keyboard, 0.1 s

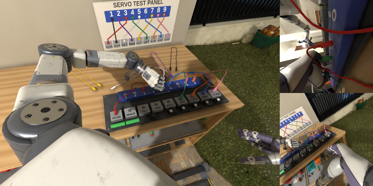R 351 418 121, -76 53 37, 51 15 85, 96, tips 15 -12 123, 21 106 124, 4 106 125, -13 107 122, -28 104 102. L 131 477 460, 82 54 20, -25 2 97, 0, tips 17 -36 106, 18 -58 108, 6 -45 63, -10 -43 56, -22 -42 51. Base. Head 40 50. Camera 525, 0 77 64, 100 0 0

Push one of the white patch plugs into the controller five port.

L> r2
